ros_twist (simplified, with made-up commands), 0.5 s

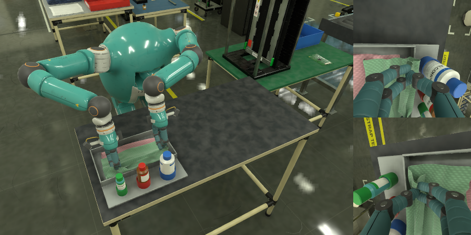R 588 -359 60, 32 -3 -95, -94 9 -32, 0, tips 0 4 142, 12 17 144, -12 15 146. L 604 -176 87, 31 -4 -95, 95 -9 31, 0, tips 0 -3 143, 12 -10 144, -12 -1 146. Base. Camera 1188 -483 798, -64 40 -66, 52 85 1

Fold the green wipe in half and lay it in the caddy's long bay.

right_twist: {linear: {x: -0.023, y: 0.002, z: -0.005}, angular: {x: 0.02, y: 0.36, z: 0.00}}
right_gripper: {position: 0.000}
right_thumb: {thumb_x: 0.000, thumb_y: 0.000, thumb_z: 0.000}
right_index: {index_x: 0.000, index_y: 0.000, index_z: 0.000}
right_middle: {middle_x: 0.000, middle_y: 0.000, middle_z: 0.000}
left_twist: {linear: {x: -0.048, y: 0.003, z: -0.033}, angular: {x: -0.05, y: 0.23, z: -0.01}}
left_gripper: {position: 0.000}
left_thumb: {thumb_x: 0.000, thumb_y: 0.000, thumb_z: 0.000}
left_index: {index_x: 0.000, index_y: 0.000, index_z: 0.000}
left_middle: {middle_x: 0.000, middle_y: 0.000, middle_z: 0.000}
cmd_vel: {linear: {x: 0.000, y: 0.000}, angular: {z: 0.000}}
